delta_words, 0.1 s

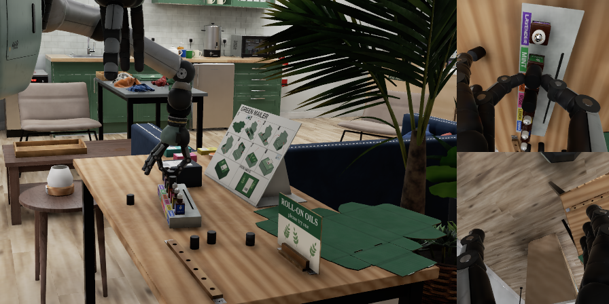R -162 68 854, 0 100 0, -5 0 100, 126, tips 0 -75 145, 23 74 147, 0 74 147, -23 74 147. L -165 463 1725, -10 99 -2, 96 11 25, 17, tips 0 18 144, 23 -81 144, 0 -17 146, -23 -78 145. Base. Camera 566, 1 22 97, 100 -3 0

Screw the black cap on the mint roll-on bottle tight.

R tipaway 0t500500500i500500500m500500500r500500500 L near 2 cw 28 close 15t500485494i500501500m500523490r500500500 B500500500
